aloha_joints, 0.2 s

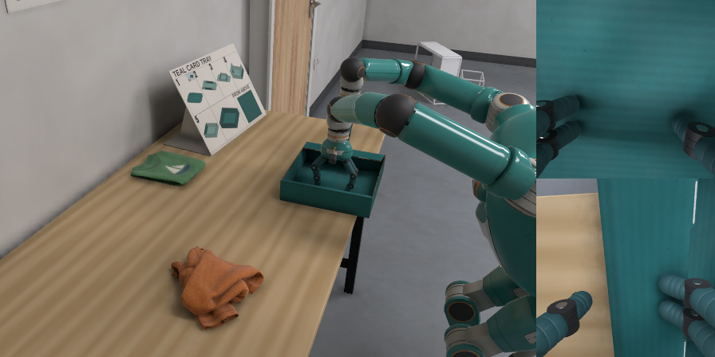R joints 117 61 -64 93 97 -102 -28, 550 -157 891, -1 0 -100, 4 100 0, 53, tips 0 -36 146, 12 34 147, -12 35 146. L joints 143 34 -111 78 -58 69 60, 553 -15 819, -1 0 -100, 100 -3 -1, 74, tips 0 46 145, 12 -45 147, -12 -45 147. Torso joints 323. Base. Camera 383 1286 1548, 24 -84 -48, -96 -29 3
[2.499, 0.592, -1.942, 1.353, -1.008, 1.203, 1.051, 0.59, 0.000, 0.046, 0.145, 0.012, -0.045, 0.147, -0.012, -0.045, 0.147, 2.039, 1.066, -1.114, 1.619, 1.695, -1.773, -0.494, 0.42, 0.000, -0.036, 0.146, 0.012, 0.034, 0.147, -0.012, 0.035, 0.146, 0.323, 0.000, 0.000, 0.000]

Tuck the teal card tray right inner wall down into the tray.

[2.498, 0.591, -1.949, 1.363, -1.020, 1.186, 1.063, 0.57, 0.000, 0.046, 0.146, 0.012, -0.044, 0.147, -0.012, -0.046, 0.147, 2.011, 1.058, -1.121, 1.631, 1.678, -1.746, -0.489, 0.44, 0.000, -0.035, 0.146, 0.012, 0.036, 0.148, -0.012, 0.037, 0.147, 0.323, 0.000, 0.000, 0.000]
